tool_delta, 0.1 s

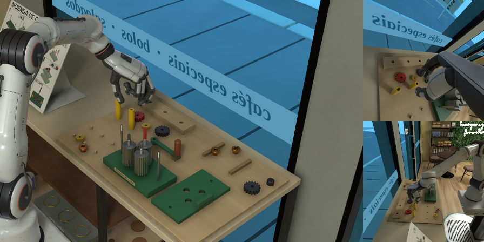R -120 1040 1626, 1 100 -1, 100 -1 1, 45, tips 21 33 177, 34 100 178, 9 100 178, -14 57 93, -30 55 85. Base. Camera 1176, 3 57 82, 100 -5 0

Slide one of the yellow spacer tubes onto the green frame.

R503500502500501500499t500500499i500500500r500500499l500500500 B500500500
